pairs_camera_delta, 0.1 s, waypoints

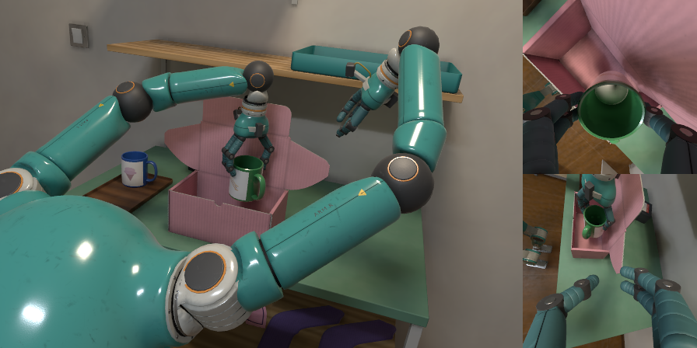R 188 -111 950, -46 55 70, 32 -63 71, 29, tips 0 -24 146, 12 22 147, -12 22 147. L -38 -18 1071, -13 88 46, 87 -12 48, 73, tips 0 48 145, 12 -42 146, -12 -42 146. Base. Camera 595, 9 -92 -38

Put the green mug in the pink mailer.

R: position x=-1 y=+0 z=+0 rotation rx=-0.2 ry=-0.2 rz=-0.4 grip=-1 thumb thumb_x=+0 thumb_y=+0 thumb_z=+0 index index_x=+0 index_y=+0 index_z=+0 middle middle_x=+0 middle_y=+0 middle_z=+0 | L: position x=-8 y=+67 z=+30 rotation rx=+0.0 ry=-0.5 rz=-0.3 grip=-15 thumb thumb_x=+0 thumb_y=-33 thumb_z=-6 index index_x=+0 index_y=+28 index_z=-5 middle middle_x=+0 middle_y=+28 middle_z=-5 | base forward=+0 left=+0 turn_left=+0.0
